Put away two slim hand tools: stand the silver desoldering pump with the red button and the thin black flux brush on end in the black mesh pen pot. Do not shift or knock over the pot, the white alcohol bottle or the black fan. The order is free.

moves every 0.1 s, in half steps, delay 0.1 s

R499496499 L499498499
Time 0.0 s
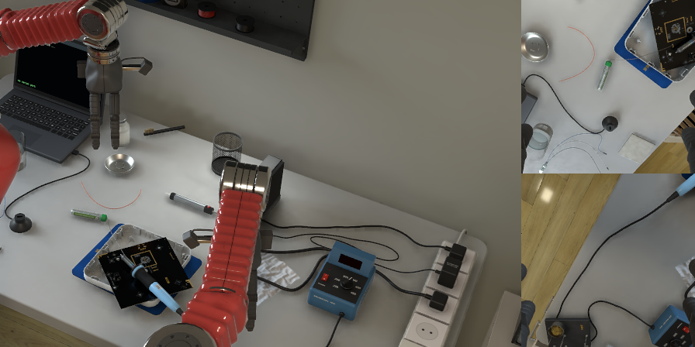C541 R512779495500600500487500599126t518426647i518574647m482574647r482426647e494730416 L445768592500600500513500401126t518574647i518426647m482426647r482574647e374745612

hold
hold
R497498500
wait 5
L499498501
L500504508t500496500i500504500m500504500r500496500
L504512517t500493500i500508500m500508500r500492500
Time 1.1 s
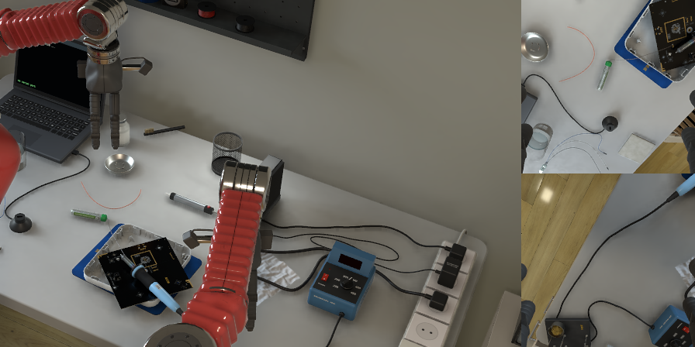C541 R512779495500600500487500599126t518426647i518574647m482574647r482426647e494730416 L445768593500600500513500401126t518574647i518426647m482426647r482574647e374745612

L507518522t500490500i500510500m500510500r500490500
L507522525500498500500t500490500i500510500m500510500r500490500e499512501
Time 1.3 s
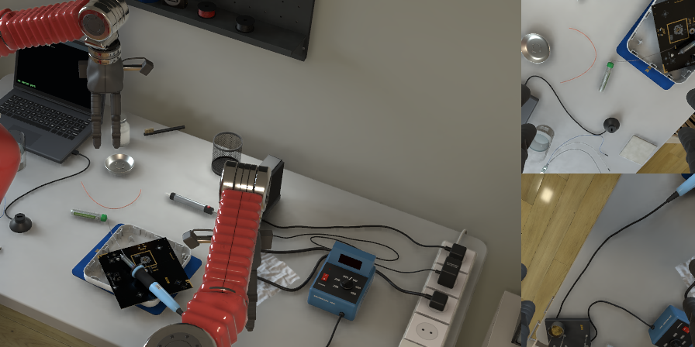C541 R512779495500600500487500599126t518426647i518574647m482574647r482426647e494730416 L446769594500600500513500401123t518570647i518431647m482431647r482569647e374745612

L510526528503496500500t500492500i500510500m500510500r500490500e500516500
Re500504500 L512528532503496500500t500494500i500510500m500510500r500490500e500514500
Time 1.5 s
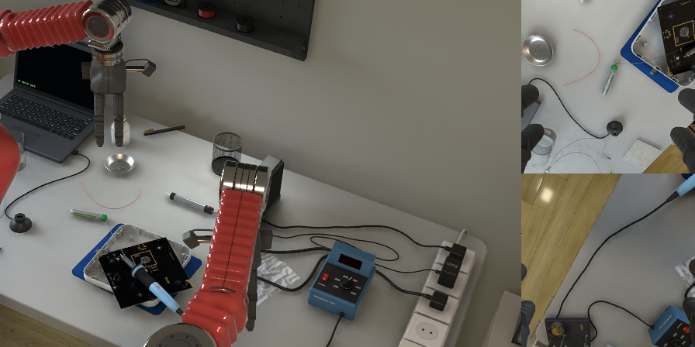C541 R512779495500600500487500599126t518426647i518574647m482574647r482426647e494730416 L446771596500600500513500401113t518565647i518436647m482436647r482564647e373746612

R500496500 L512532535503496500500t500494500i500510500m500510500r500490500e499510501
Re499502499 L512532538503496500500t500494500i500511500m500511500r500489500e500510500
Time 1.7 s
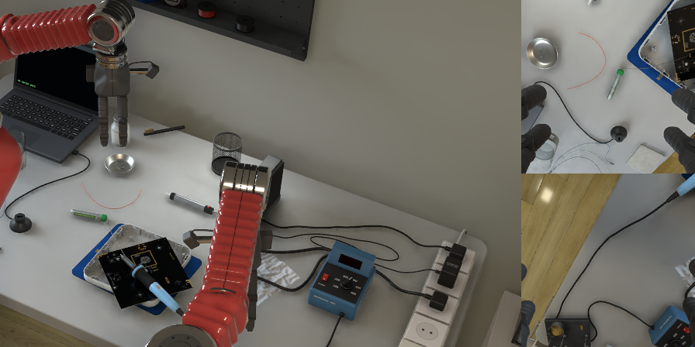C541 R512779495500600500487500599126t518426647i518574647m482574647r482426647e494730416 L448776600499600501515501401098t518558647i518444647m482444647r482556647e374748612

L512538540503494500500t500493500i500511497m500511497r500489497e501512499
L515534540503494500500t500493500i500511493m500511493r500489493e501510499
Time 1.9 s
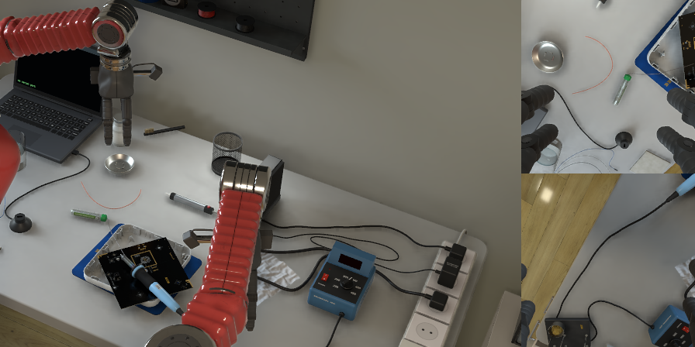C541 R512779495500600500487500599126t518426647i518574647m482574647r482426647e494731416 L449779604499600502516502401088t518554647i518450647m482450647r482550647e374749612

L512536540503494500500t500492500i500511489m500511489r500489489e503508500
Re499492499 L513534539503496500500t500492496i500510487m500510487r500490487e506506500
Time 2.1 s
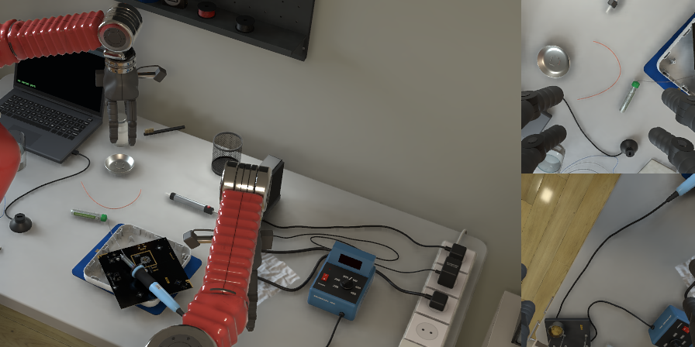C541 R512779495500600500487500599126t518426647i518574647m482574647r482426647e494731416 L451783609499600502519502402075t518550647i518458644m482458644r482542644e374750612

L513536539504496501500t500491493i500510491m500510491r500490491
L513536539504494501500t500491489i500509495m500509495r500491495
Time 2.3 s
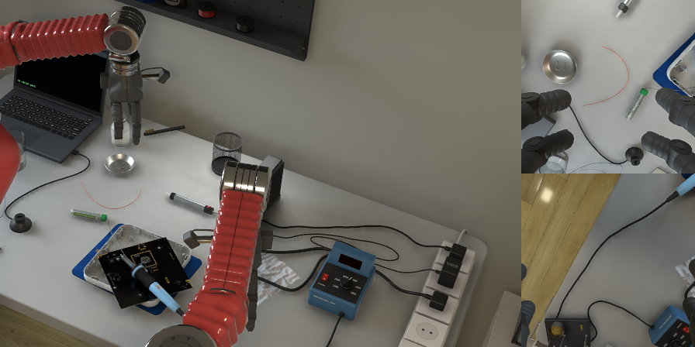C541 R512779495500600500487500599126t518426647i518574647m482574647r482426647e494730416 L452788613498600503520503402062t518544646i518466635m482466635r482534635e374751612

L513538539503494500500t500491487i500510498m500510498r500490498
L515536540503494500500t500491491i500506499m500506499r500494499
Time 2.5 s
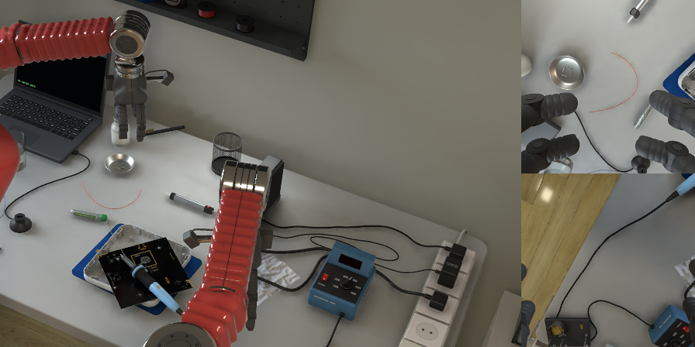C541 R512779496500600500487500599126t518426647i518574647m482574647r482426647e494730416 L454790616498600504522505402053t518539641i518470632m482470632r482530632e375750612

L512534540503494500500t500492496i500505500m500505500r500495500
L513534539503496500500t500493499e511506499
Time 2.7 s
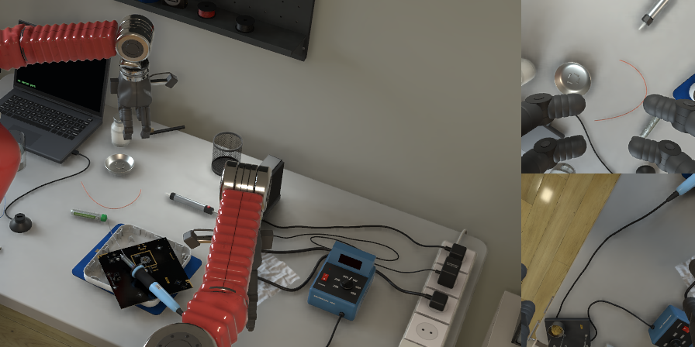C541 R512779495500600500487500599126t518426647i518574647m482574647r482426647e494730416 L455795621497600505524505403041t518533633i518476631m482476631r482524631e377750613

L512536540504496498500t500494500e513508501
L512534540504494498500t500495500
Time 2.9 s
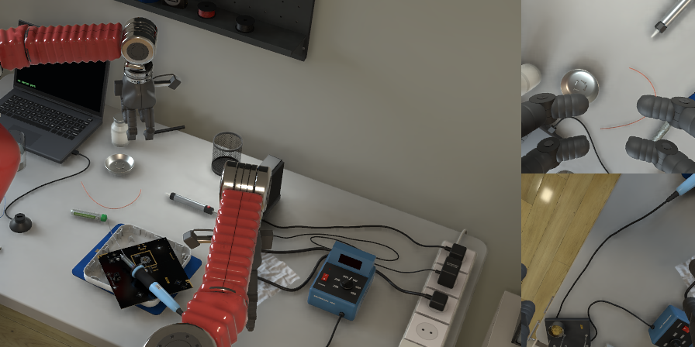C541 R512779495500600500487500599126t518426647i518574647m482574647r482426647e494730416 L457800626497600506526506404032t518527631i518478631m482478631r482522631e378750613

L509534541503494500500t500497499i500502499m500502499r500498499
L509536541503494500500t500495498i500507497m500507497r500493497
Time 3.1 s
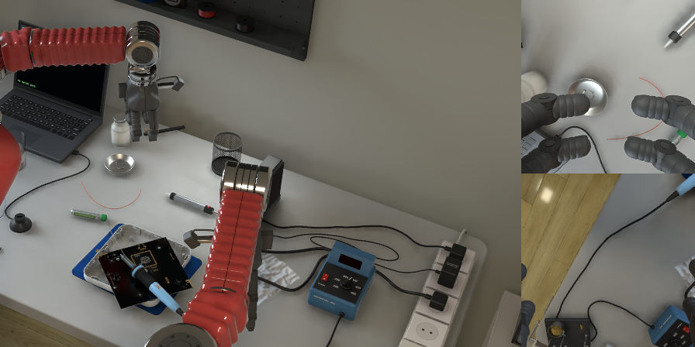C541 R512779495500600500487500599126t518426647i518574647m482574647r482426647e494730416 L459804630497600507528507404028t518523631i518479631m482479631r482521631e379751613

L509536541503496500500t500498500i500500501m500500501r500500501
L508536542503496500500i500498501m500498501r500502501
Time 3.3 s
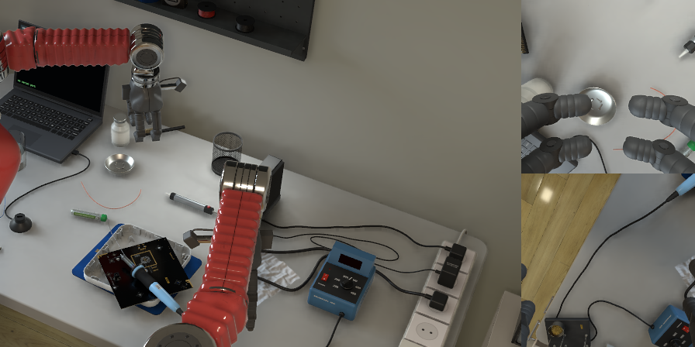C541 R512779496500600500487500599126t518426647i518574647m482574647r482426647e494730416 L460808635497600507530508405023t518521630i518481630m482481630r482519630e381750613

L507534544503494500500t500501501
L505532542503494500500
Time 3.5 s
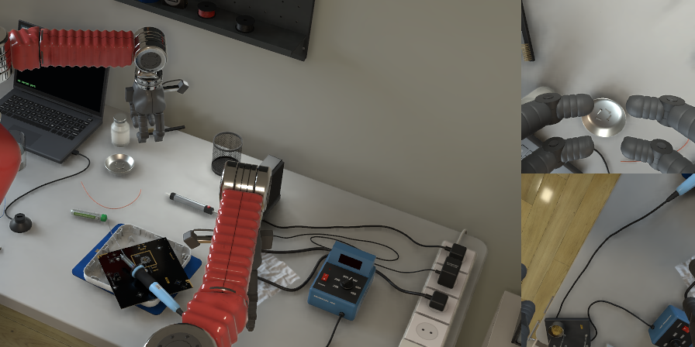C541 R512779495500600500487500599126t518426647i518574647m482574647r482426647e494730416 L461812639496600508532509406023t518520630i518481630m482481630r482519630e384749614

L502532542503496500500
L501532544504496498500
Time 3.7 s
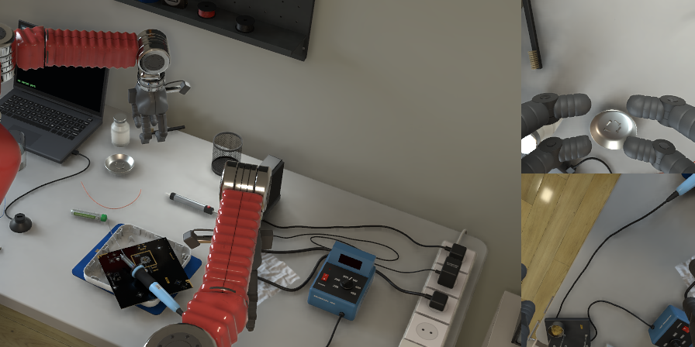C541 R512779495500600500487500599126t518426647i518574647m482574647r482426647e494730416 L462816644496600509534510406025t518520631i518480631m482480631r482520631e386748614

L498530544504494498500
L494528543
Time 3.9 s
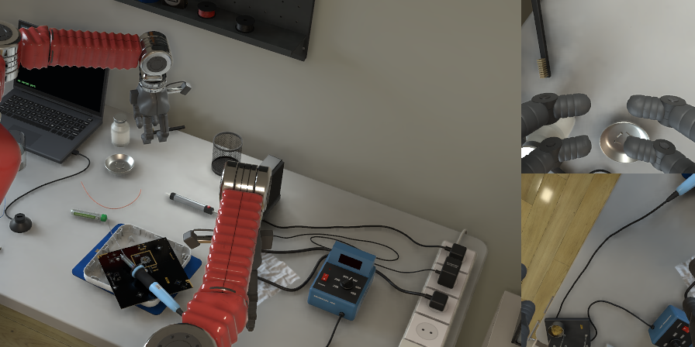C541 R512779495500600500487500599126t518426647i518574647m482574647r482426647e494730416 L462820649496599510535511407025t518521631i518480631m482480631r482520631e389747614

L491524540503498500500
L489522539e517492502
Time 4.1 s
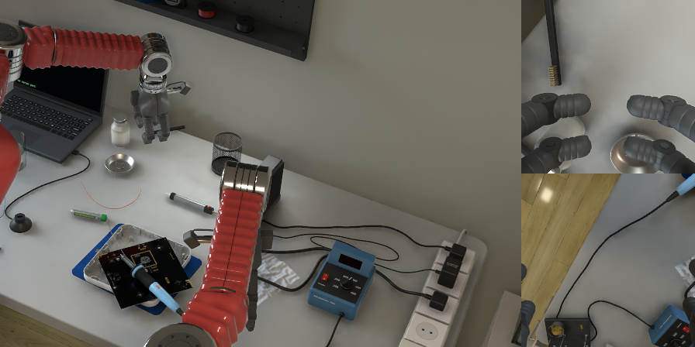C541 R512779495500600500487500599126t518426647i518574647m482574647r482426647e494730416 L461823653496599511537511408025t518521631i518480631m482480631r482520631e391747614

L486518533e514492502
L486512530e510494501
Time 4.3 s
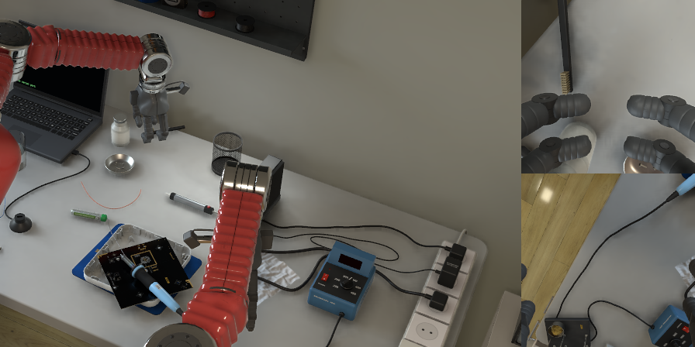C541 R512779495500600500487500599126t518426647i518574647m482574647r482426647e494730416 L460826658495599511537512408025t518521631i518480631m482480631r482520631e393746614

L482510526e504498501
L483508522e503498503
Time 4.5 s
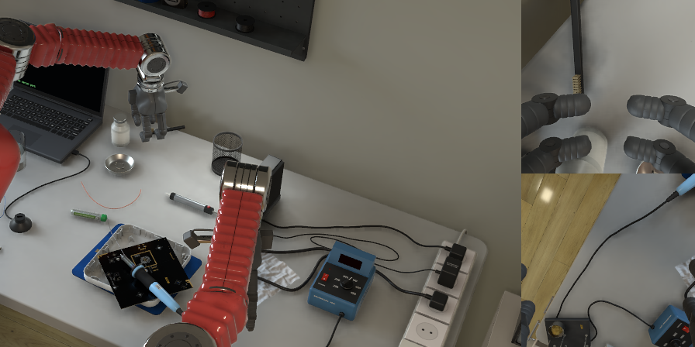C541 R512779495500600500487500599126t518426647i518574647m482574647r482426647e493730416 L459828661495599511537512408025t518521631i518480631m482480631r482520631e394745614

L484504521
L487502518
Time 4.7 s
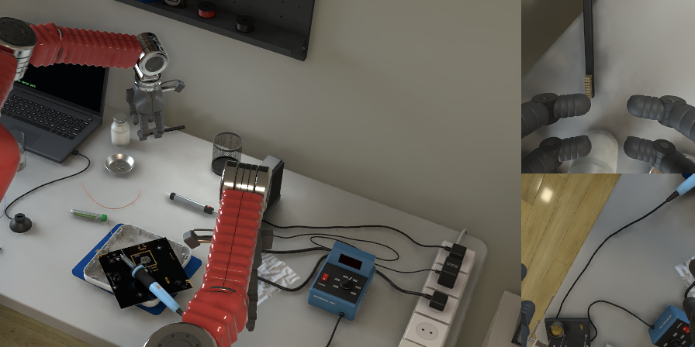C541 R512779495500600500487500599126t518426647i518574647m482574647r482426647e493730416 L457829663495599511537512408025t518521631i518480631m482480631r482520631e394745614

L492500509
hold
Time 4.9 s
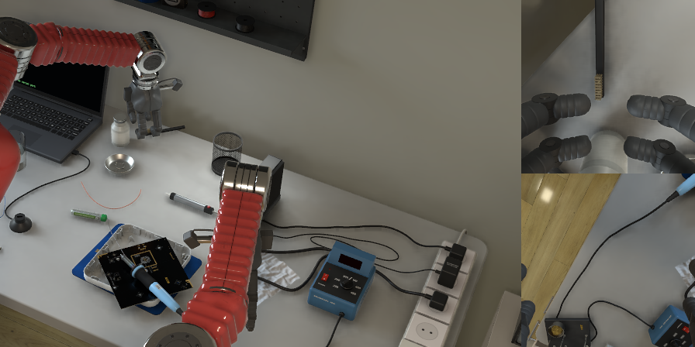C541 R512779495500600500487500599126t518426647i518574647m482574647r482426647e494730416 L456829665496599511537512408025t518521631i518480631m482480631r482520631e394745614

L497498500
hold
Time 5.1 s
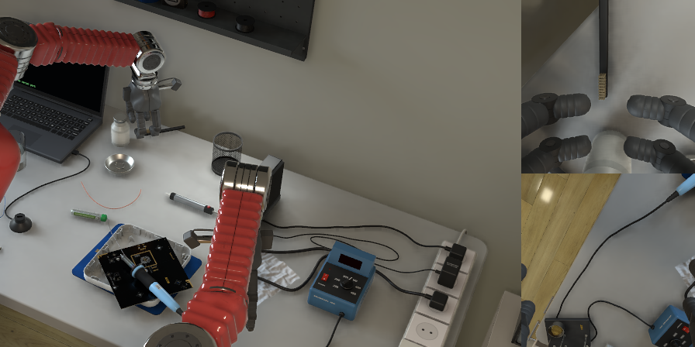C541 R512779495500600500487500599126t518426647i518574647m482574647r482426647e494730416 L455830666496599511537512408025t518521631i518480631m482480631r482520631e394745614

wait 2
L499496499
L499494499
hold
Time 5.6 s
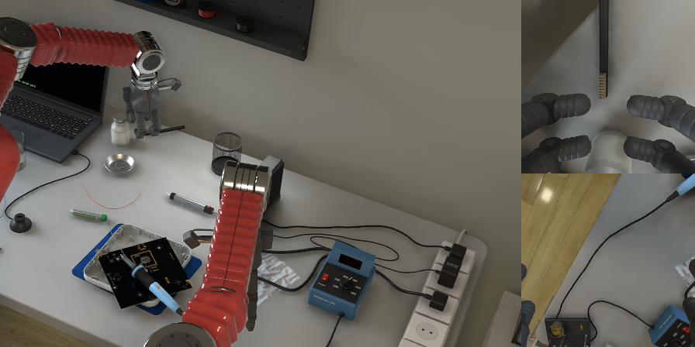C541 R512779495500600500487500599126t518426647i518574647m482574647r482426647e494730416 L455830666495599512537512408025t518521631i518480631m482480631r482520631e394745614

hold
hold
L496508504500498500500t500498500
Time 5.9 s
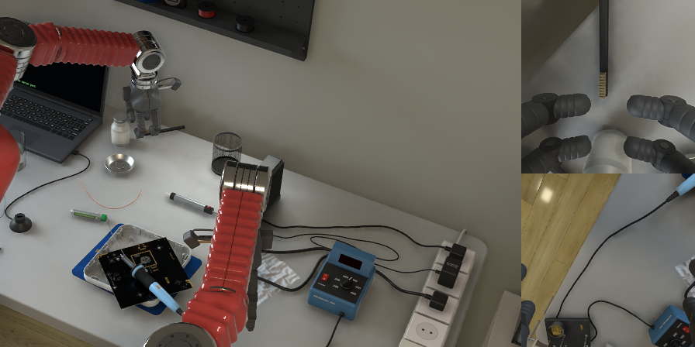C541 R512779495500600500487500599126t518426647i518574647m482574647r482426647e494730416 L455829666495599512537512408025t518521631i518480631m482480631r482520631e394745614

L495518509t500496499i500504499m500504499r500496499
L496524507t500498500i500501500m500501500r500499500
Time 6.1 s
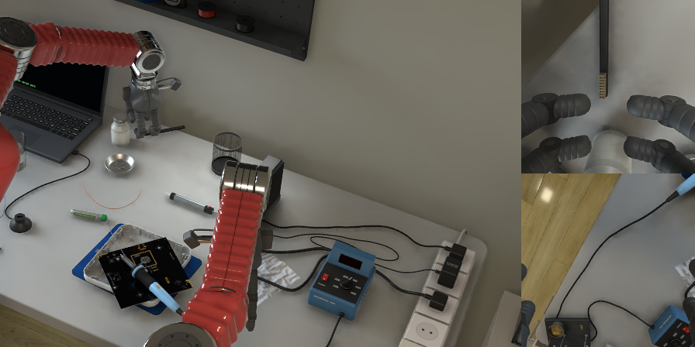C541 R512779495500600500487500599126t518426647i518574647m482574647r482426647e494730416 L455830666496599511538512408025t518520631i518480631m482480631r482520631e395745614

L496526504i500502499m500502499r500498499
L496522502t500496498i500506497m500506497r500494497
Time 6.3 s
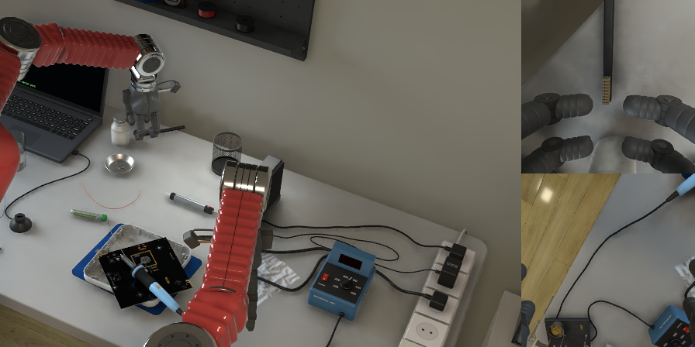C541 R512779496500600500487500599126t518426647i518574647m482574647r482426647e494730416 L455833667495599511538512408020t518518630i518481630m482481630r482519630e396745614

L494518503t500498500i500503500m500503500r500497500
L496512502t500497500i500503501m500503501r500497501e516492501
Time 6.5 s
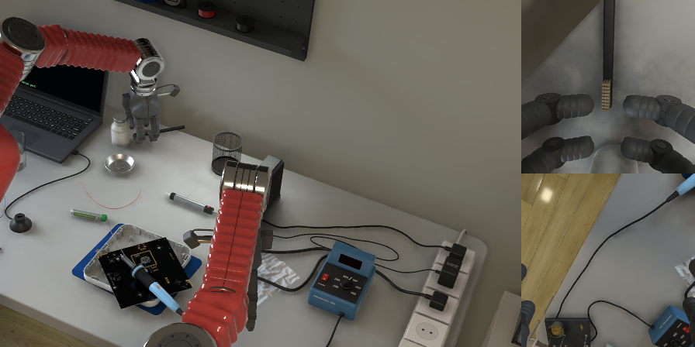C541 R512779495500600500487500599126t518426647i518574647m482574647r482426647e494730416 L455836667495599511538512408018t518517630i518483629m482483629r482517629e398745614

L497510500t500498501i500503502m500503502r500497502
Lt500497501i500504501m500504501r500496501
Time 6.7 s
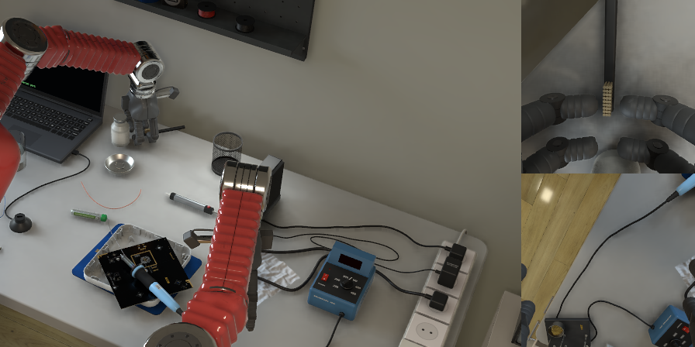C541 R512779495500600500487500599126t518426647i518574647m482574647r482426647e493730416 L454837667495599511538512408014t518515630i518485629m482485629r482515629e399745614

Lt500497500i500505500m500505500r500495500
Lt500496500i500505500m500505500r500495500
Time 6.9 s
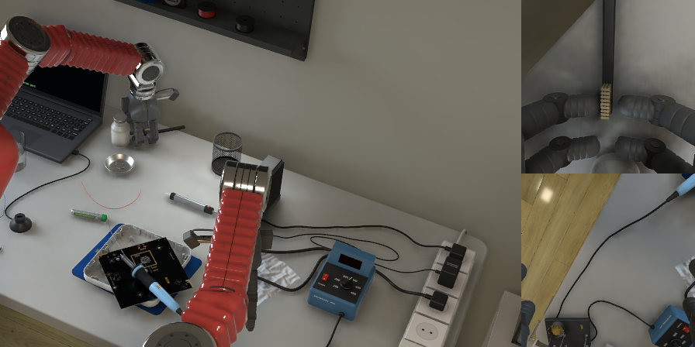C541 R512779495500600500487500599126t518426647i518574647m482574647r482426647e493729416 L454838667495599511538512408010t518513630i518487631m482487631r482513630e400744614

Li500505500m500505500r500495500
Lt500501500i500501500m500505500r500495500
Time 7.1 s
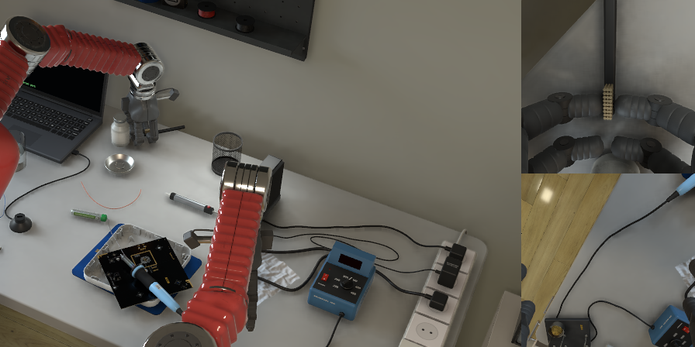C541 R512779495500600500487500599126t518426647i518574647m482574647r482426647e493729416 L454838667495599511538512408005t518511630i518490631m482490631r482510630e400744614

Lt500500499i500502499m500501500r500499500
Lt500496498i500506496m500505497r500496497
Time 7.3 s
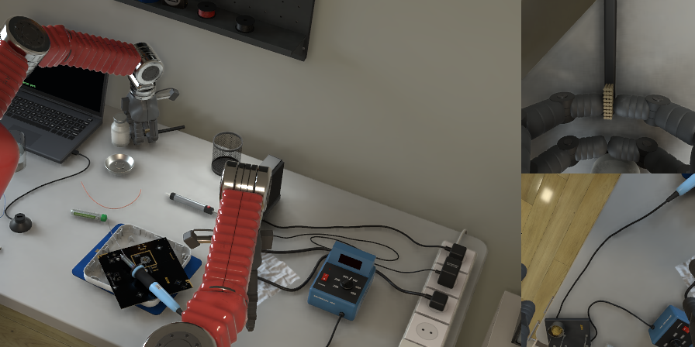C541 R512779495500600500487500599126t518426647i518574647m482574647r482426647e493729416 L454838667495599511538512408004t518511631i518491631m482493631r482507631e400744614

L500498500t500493496i500511493m500509493r500491493
Lt500492496i500512493m500511493r500490493
